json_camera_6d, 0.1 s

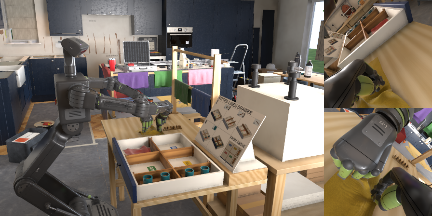R -19 147 1934, -1 95 30, -31 -29 91, 0, tips 17 35 123, 23 45 124, 6 42 123, -10 43 56, -22 42 51. L -117 153 1904, 1 96 27, -32 -25 91, 0, tips 15 -55 120, 24 -47 124, 5 -39 120, -10 -43 56, -22 -42 51. Base. Camera 717, 0 -96 -28
{"right": {"position": [-0.019, 0.147, 1.934], "rotation": [-0.951, 0.083, -0.297, -0.309, -0.286, 0.907], "gripper": 0.000, "thumb": [0.017, 0.035, 0.123], "index": [0.023, 0.045, 0.124], "middle": [0.006, 0.042, 0.123], "ring": [-0.010, 0.043, 0.056], "little": [-0.022, 0.042, 0.051]}, "left": {"position": [-0.117, 0.153, 1.904], "rotation": [-0.947, 0.092, -0.308, -0.321, -0.249, 0.914], "gripper": 0.000, "thumb": [0.015, -0.055, 0.120], "index": [0.024, -0.047, 0.124], "middle": [0.005, -0.039, 0.120], "ring": [-0.010, -0.043, 0.056], "little": [-0.022, -0.042, 0.051]}, "base": [0.000, 0.000, 0.000]}

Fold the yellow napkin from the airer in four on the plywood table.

{"right": {"position": [-0.018, 0.141, 1.931], "rotation": [-0.951, 0.082, -0.297, -0.308, -0.286, 0.907], "gripper": 0.000, "thumb": [0.019, 0.064, 0.109], "index": [0.018, 0.031, 0.117], "middle": [0.004, 0.032, 0.116], "ring": [-0.010, 0.043, 0.056], "little": [-0.021, 0.042, 0.051]}, "left": {"position": [-0.118, 0.146, 1.902], "rotation": [-0.947, 0.084, -0.310, -0.321, -0.252, 0.913], "gripper": 0.000, "thumb": [0.019, -0.075, 0.108], "index": [0.018, -0.033, 0.117], "middle": [0.004, -0.032, 0.116], "ring": [-0.010, -0.043, 0.056], "little": [-0.021, -0.042, 0.051]}, "base": [0.000, 0.000, 0.000]}
